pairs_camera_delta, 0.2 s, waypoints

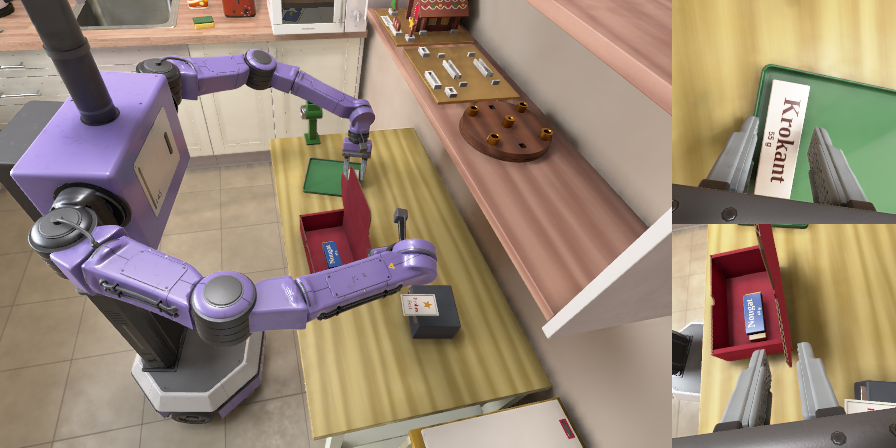R 101 70 903, -20 0 98, 97 -15 20, 26. L 62 -170 1326, -8 85 53, -99 -10 2, 46. Base. Camera 954, 6 -64 -77

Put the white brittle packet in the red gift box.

R: position x=+0 y=+0 z=+0 | L: position x=-1 y=+17 z=+15 rotation rx=+0.0 ry=-0.2 rz=-0.4 grip=-3 | base forward=+0 left=+0 turn_left=+0.0
